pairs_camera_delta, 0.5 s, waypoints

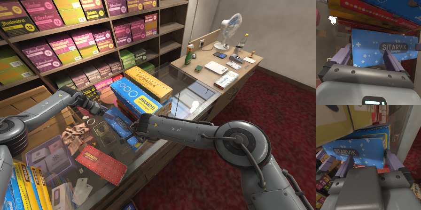R -135 171 700, -34 33 88, 66 75 -3, 94. L -323 59 798, 58 44 69, 57 38 -72, 94. Base. Camera 794, 0 -64 -77

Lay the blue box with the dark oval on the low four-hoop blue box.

R: position x=+0 y=+33 z=+47 rotation rx=+0.6 ry=-0.4 rz=+0.5 | L: position x=+5 y=+37 z=+45 rotation rx=-0.1 ry=+0.5 rz=+0.1 | base forward=+0 left=+0 turn_left=+0.0
